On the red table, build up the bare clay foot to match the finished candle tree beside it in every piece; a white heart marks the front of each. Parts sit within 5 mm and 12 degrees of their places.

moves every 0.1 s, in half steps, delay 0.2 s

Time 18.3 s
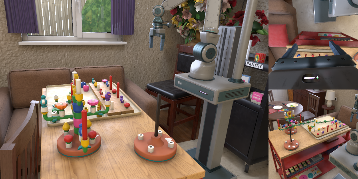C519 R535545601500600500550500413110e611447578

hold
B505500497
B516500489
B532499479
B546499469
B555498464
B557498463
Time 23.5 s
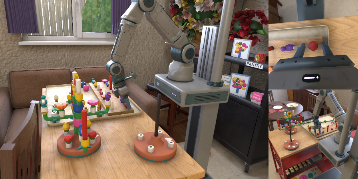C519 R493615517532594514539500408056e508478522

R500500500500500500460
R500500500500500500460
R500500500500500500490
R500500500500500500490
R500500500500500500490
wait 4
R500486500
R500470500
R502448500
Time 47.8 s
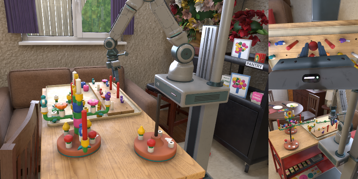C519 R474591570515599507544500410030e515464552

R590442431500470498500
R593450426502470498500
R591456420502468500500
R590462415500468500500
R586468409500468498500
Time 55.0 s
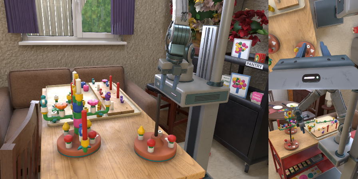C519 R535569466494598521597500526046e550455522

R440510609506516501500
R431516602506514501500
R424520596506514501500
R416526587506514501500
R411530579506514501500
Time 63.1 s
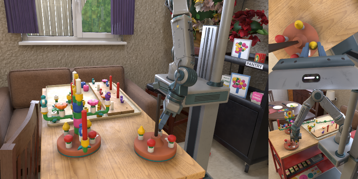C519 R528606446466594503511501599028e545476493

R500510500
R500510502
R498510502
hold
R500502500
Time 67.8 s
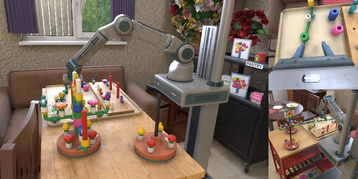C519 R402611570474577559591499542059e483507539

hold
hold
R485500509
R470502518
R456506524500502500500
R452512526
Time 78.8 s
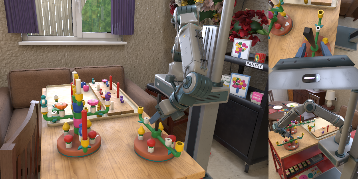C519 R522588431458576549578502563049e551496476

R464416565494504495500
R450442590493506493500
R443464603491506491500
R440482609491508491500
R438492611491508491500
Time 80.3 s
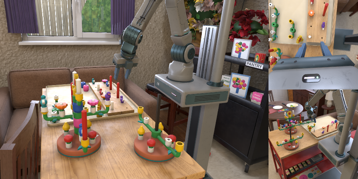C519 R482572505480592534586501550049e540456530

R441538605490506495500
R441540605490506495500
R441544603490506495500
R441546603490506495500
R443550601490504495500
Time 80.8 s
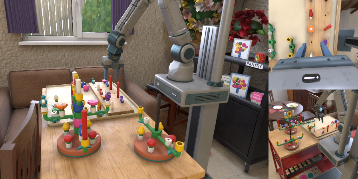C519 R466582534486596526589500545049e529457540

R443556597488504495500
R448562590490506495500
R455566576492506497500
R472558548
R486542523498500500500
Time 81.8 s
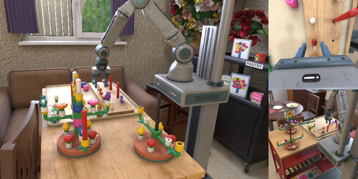C519 R449604564493598516592500540049e504473558

hold
R502514502500502500500
R504528502
R504540502
R502542500
R502536500
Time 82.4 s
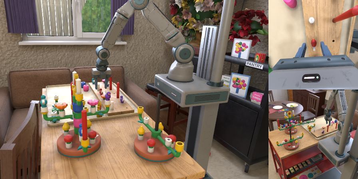C519 R449607565493598516592500539049e502475557

R500524502
R500512502
hold
hold
R500500498500500500460
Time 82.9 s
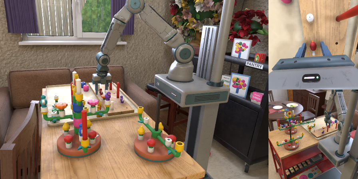C519 R450615565493598516592500539049e498480556

R500500498500500500460
R500500500500500500466
hold
hold
hold
R500486500
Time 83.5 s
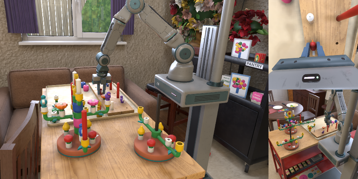C519 R450615565493598516592500539022e498480556

R500468500
R502448500
R504434496500504500500
R514428479500524500500
R530430456500546500500
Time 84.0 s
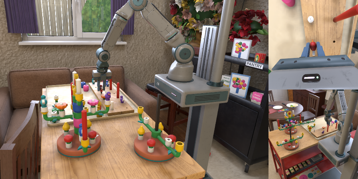C519 R450608565493598516592500539022e501476557

R542442435500560500500
R549452426498568498500
R553462420498572498500
R553468418500572498500
R556472412500570498500
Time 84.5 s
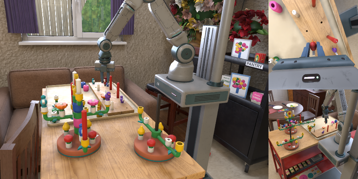C519 R459592550501599517600501492022e514466549

R556476412500570498500
R556478412500572500500
R554480412498572500500
R554482408498570498500
R556484410498570498500
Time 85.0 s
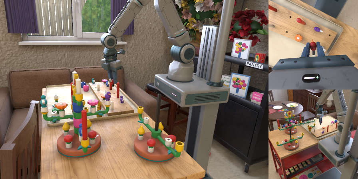C519 R473585527511598513574501432022e523461538

R556486408500572498500
R556488408500572500500
R554492408498572500500
R552494408498572500500
R552494408498570498500
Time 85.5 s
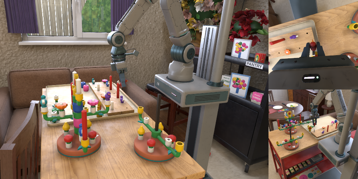C519 R488581503517598504517501402022e532459530

R552496408498570498500
R552500408500572500500
R552504410500572500500
R552508410498572500500
R550514412498572500500
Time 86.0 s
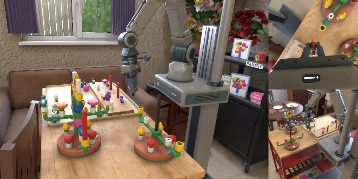C519 R502580478516598492453500411022e540458523

R547524416500570498500
R543534421500564498500
R529538446498544500500
R514536473498522502500
R505522492
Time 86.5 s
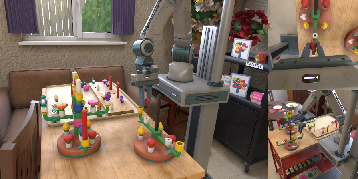C519 R514587456509598485411501454022e548462511

hold
hold
hold
hold
hold
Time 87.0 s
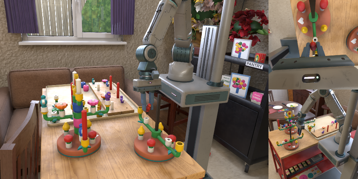C519 R515591454507598483409500460022e548464507

R500500498
R499500494
R499502490
R497504488
R497504490
R497504490
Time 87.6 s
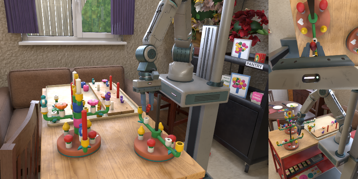C519 R515591452507598483409500459022e548465506

R499506492
R500510496
R500510498
R500510500
R500510500
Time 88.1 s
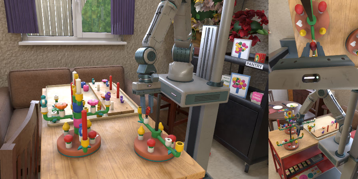C519 R514593450507598483409500459022e547466504

R500512500
R500512500
R500510500
R500510500
R500508500
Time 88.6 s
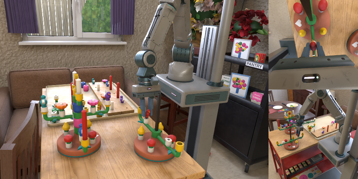C519 R514596450507598483409500459022e546468502

R500504500500502498500
R500500502500502498516
R500500502500500500500
hold
hold
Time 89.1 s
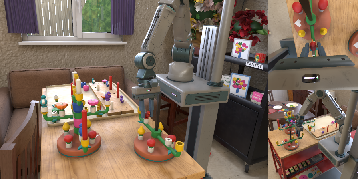C519 R514597450508598483408500460038e545469501

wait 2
R500484500
R497466506
R489444529
R479432558
R467436585
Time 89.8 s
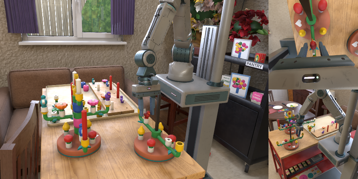C519 R514594450507598483408500460038e546467503

R461448601
R458460609
R456468613502500500500
R456476615
R456482615
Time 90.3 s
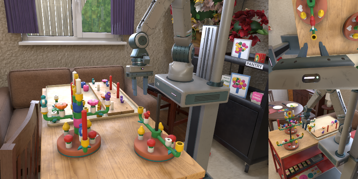C519 R506579472507598483408500460038e548456522

R456486615
R454488616500502500510
R454490616
R454494614502500500500
R454498614
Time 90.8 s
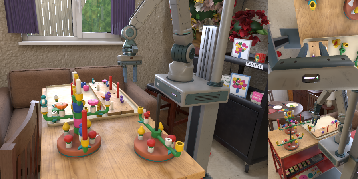C519 R494574503507598483408500460043e547452536

R454500614e475504514
R454502616
R456504615
R454508616
R454510616
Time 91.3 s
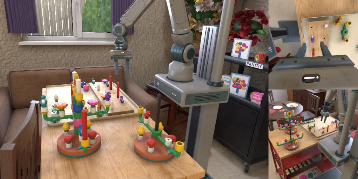C519 R482573534507598484408500460048e541452542

R454514614500502500500
R454518614
R456522615
R456526615
R456532613502500502500
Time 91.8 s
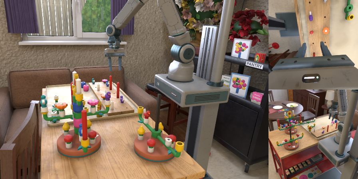C519 R470576565507598483408500461048e526458549

R457538609
R457548605
R459560599
R467572583
R474578564
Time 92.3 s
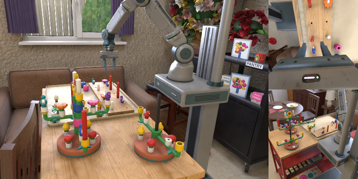C519 R459586595507598484408500461048e507470561

R485566537502502502500
R493546513
R498522502
hold
R500500500500500500500
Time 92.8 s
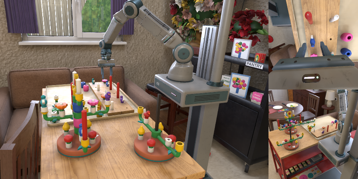C519 R454603609507598484408500461048e495485572

hold
R500502498
R502514498
R506528499
R506540501
R504544500
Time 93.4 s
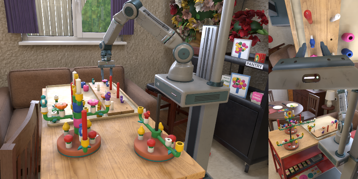C519 R454605609507598484408500461048e494486572

R502538500
R500526500
hold
hold
R500500500500500500460
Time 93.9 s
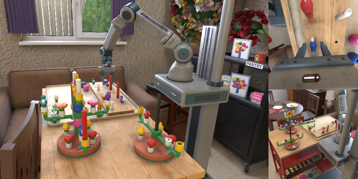C519 R455615609507598484408500461048e491491574

R500502500500500500460
R500500500500500500464
hold
hold
hold
hold
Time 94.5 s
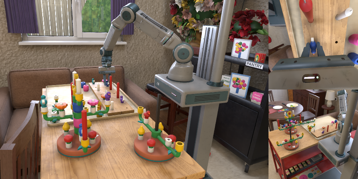C519 R455615609507598484408500461022e491491574

hold
R500488500
R500470500
R502448498
R502430496
R507408485
R515392467e550432456
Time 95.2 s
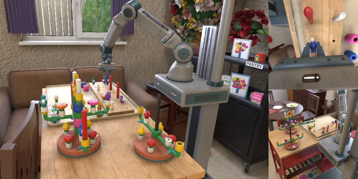C519 R455607609507598484408500461022e493488573

R525392446
R532404428
R535416415
R540424407
R543434399500498498500
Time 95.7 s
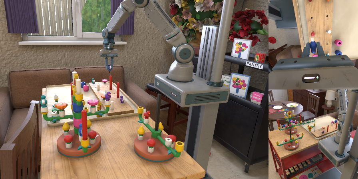C519 R460581596506599484408500461022e508470562

R545440397
R545446393
R545450393
R545456392
R546458390
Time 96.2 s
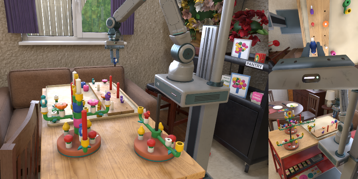C519 R471564569506599485408500461022e531455551

R546462390
R548464390
R548468388
R548470388
R548474386
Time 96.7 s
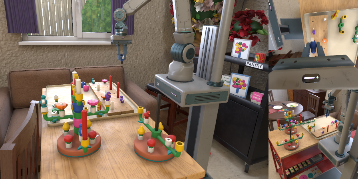C519 R483554540506599485408500461022e553448552

R546476386
R546478386
R548482386
R548484386498498500500
R548486384
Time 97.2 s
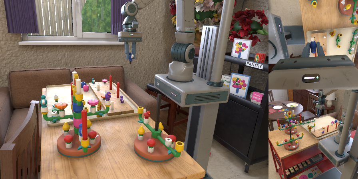C519 R496547509507599484408500461022e562447553

R546490384
R546494384
R548496384
R548498384
R548504384
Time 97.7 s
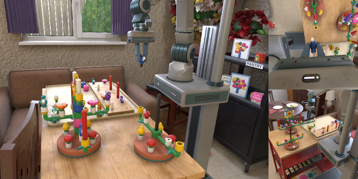C519 R508544478507599484408500460022e560447546

R546508384e490518429
R546514384
R548518384
R546528388
R544538389
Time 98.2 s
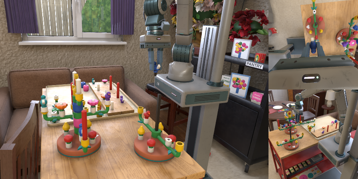C519 R521547446507599484408500460022e557452529

R543552395
R538566405
R529588424
R519604447
R510612473
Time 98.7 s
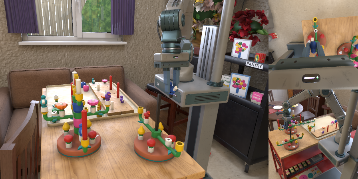C519 R533560419507599484408500460022e556463506

R501608492
R496582502
R496552502
R500524502
R500508502500500498500
